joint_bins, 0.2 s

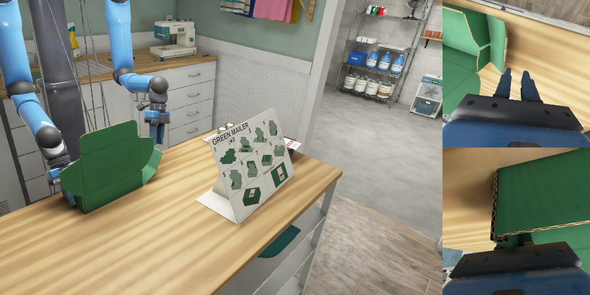R joints 7 -9 94 6 -54 -10, 490 -244 25, 53 2 -85, -3 100 0, 13. L joints -8 -4 109 13 -88 13, 458 115 115, 25 -26 -93, -3 96 -28, 24. Torso joints 818. Base. Camera 1361 -560 711, -56 67 -48, 74 67 8

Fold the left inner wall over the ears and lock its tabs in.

128 128 129 128 128 129 26 129 130 115 144 137 127 103 128 128 128 128
